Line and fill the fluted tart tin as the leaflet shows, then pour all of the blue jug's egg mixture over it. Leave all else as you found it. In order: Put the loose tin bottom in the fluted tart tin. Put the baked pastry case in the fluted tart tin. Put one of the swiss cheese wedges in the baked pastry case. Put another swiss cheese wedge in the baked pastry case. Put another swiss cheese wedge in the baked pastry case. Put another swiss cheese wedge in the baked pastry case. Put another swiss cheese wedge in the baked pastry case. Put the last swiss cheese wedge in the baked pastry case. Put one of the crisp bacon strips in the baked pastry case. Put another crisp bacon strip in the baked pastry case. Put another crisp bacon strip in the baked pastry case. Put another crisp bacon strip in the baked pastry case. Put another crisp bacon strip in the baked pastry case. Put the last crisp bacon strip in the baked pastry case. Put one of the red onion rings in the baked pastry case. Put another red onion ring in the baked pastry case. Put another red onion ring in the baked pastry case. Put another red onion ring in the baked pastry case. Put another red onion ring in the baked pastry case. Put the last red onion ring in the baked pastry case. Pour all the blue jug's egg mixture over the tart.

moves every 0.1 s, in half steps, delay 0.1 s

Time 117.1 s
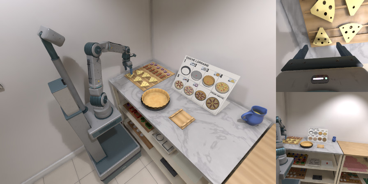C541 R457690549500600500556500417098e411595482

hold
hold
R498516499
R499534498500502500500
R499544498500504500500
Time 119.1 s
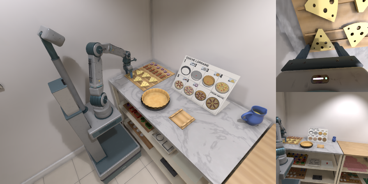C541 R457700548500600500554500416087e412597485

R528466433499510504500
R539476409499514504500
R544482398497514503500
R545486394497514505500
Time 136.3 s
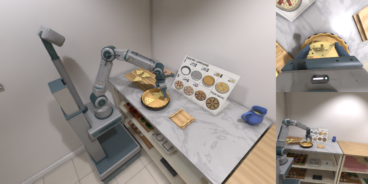C541 R533688456518598502510500401087e440601472

hold
hold
hold
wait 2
R500516500
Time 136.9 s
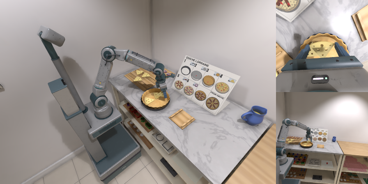C541 R533688456518598502510500401087e441601472

R500534500
R501544498
R501540498
R499534498
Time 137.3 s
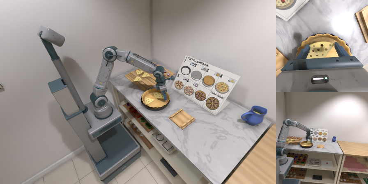C541 R533695456518598502510500401087e443602473

R498526499
R500514500
hold
hold
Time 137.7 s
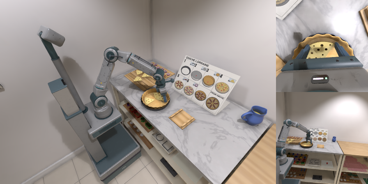C541 R533699456518598502510500401087e444603473

R500500500
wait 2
R499476502
R498452508500498500500
R490440528499494502500
R481450555499492504511
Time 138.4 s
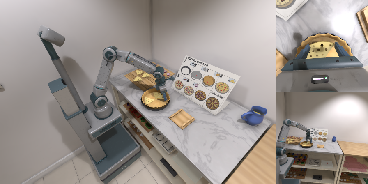C541 R533693457518598502511500401087e443602473

R472466584498488506500e464488519
R465480602498486506500e465492524
R462490612498484506500e469494525
R462494614500482506500e473498524
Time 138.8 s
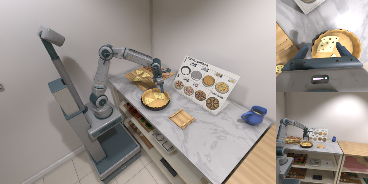C541 R527687474514599502519499402098e436600475

R462494612500482508500e479500525
R462498614498482508500
R462500614498484508500
R462502614498484506500
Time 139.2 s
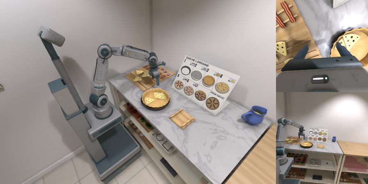C541 R519686497509600502531499405098e431600481

R462504614498484506500
R462506614498482506500
R462508614498482508500
R463508610498482506500
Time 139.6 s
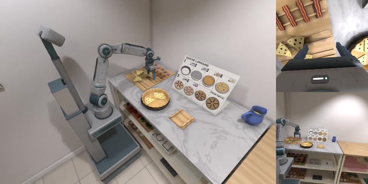C541 R511687520505600502542499409098e429602488

R464510604498484506500e499524551
R469510595498486506500
R476508574499490504500
R485506550499494502500
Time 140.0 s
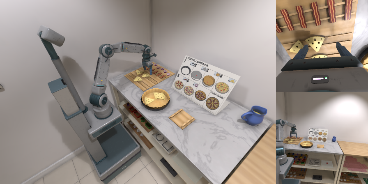C541 R505689541501600500552500414098e429606497

R492502523500496500500
hold
hold
hold
R500500500
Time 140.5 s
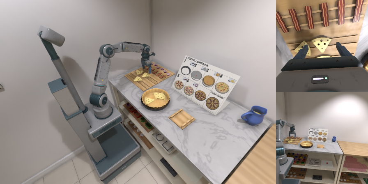C541 R503690545501600500554500416098e429608500

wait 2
R500518500
R499536502
R499546502
R499542502
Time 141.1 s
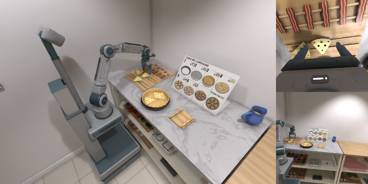C541 R503694545500600500554500416098e430609501

R498534499
R498528499
R500516500
hold
